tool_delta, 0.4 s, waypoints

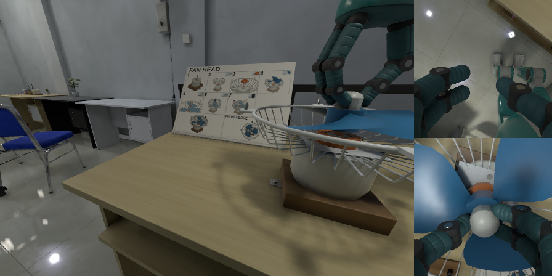R 214 15 227, 0 100 0, -100 0 9, 19, tips 0 -19 145, 12 16 146, -12 17 146. L -283 -100 129, 0 100 0, 99 0 13, 25, tips 0 22 145, 12 -21 146, -12 -21 146. Base. Camera 195, 0 34 94, 100 0 0

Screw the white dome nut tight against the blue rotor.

R500500498500500501508t500495500i500505499m500505500 L500499501499500499501t500499501i500500500m500500500 B500500500
